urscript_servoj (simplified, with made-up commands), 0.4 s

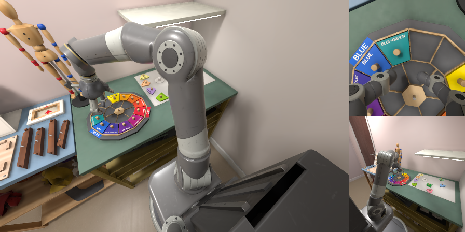R joints 23 22 56 94 -34 77 36, 567 234 89, 6 18 -98, 91 -42 -2, 34, tips 0 -30 176, 30 124 157, 0 28 179, -30 124 157. Torso joints 514. Base. Camera 4 118 556, 52 -32 -79, -52 -85 0
servoj([0.4009, 0.3853, 0.9716, 1.6322, -0.5849, 1.3452, 0.6348])
rq_move(198)
set_thumb([0.000, -0.030, 0.176])
set_index([0.030, 0.124, 0.157])
set_middle([0.000, 0.028, 0.179])
set_ring([-0.030, 0.124, 0.157])
set_torso([0.514])
set_base([0.000, 0.000, 0.0000])

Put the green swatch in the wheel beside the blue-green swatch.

servoj([0.6089, 0.2207, 0.8840, 1.7731, -0.3816, 1.2000, 0.8009])
set_index([0.030, 0.125, 0.157])
set_ring([-0.030, 0.124, 0.158])
